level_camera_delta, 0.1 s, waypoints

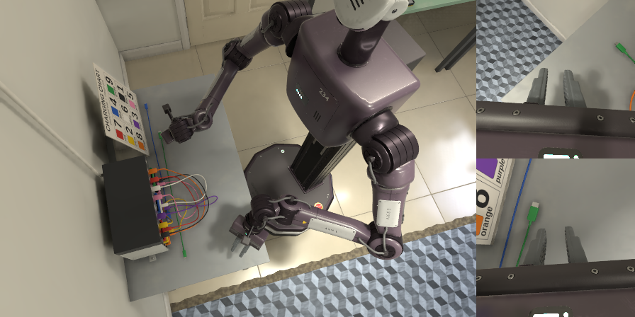R -212 1186 576, -28 87 40, 80 -1 60, 25. L 42 1135 121, -32 81 -49, -84 0 54, 21. Base. Camera 1255, 3 93 37, 100 -4 0

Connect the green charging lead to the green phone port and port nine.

R446520507498512500500 L500500500 B500500500
